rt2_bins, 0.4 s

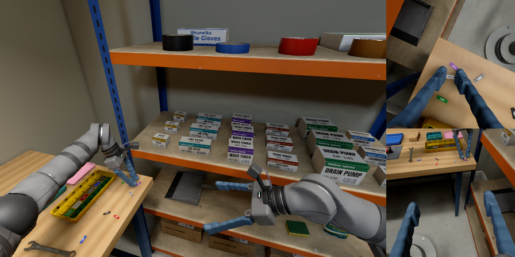R 437 -101 152, 40 74 -54, 91 -40 11, 124. L 689 200 17, -3 -33 -94, -100 9 0, 17. Camera 109 -8 602, 86 -8 -50, -9 -100 0

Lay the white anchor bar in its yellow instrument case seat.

0 128 128 128 128 128 128 0 128 128 137 128 129 130 225
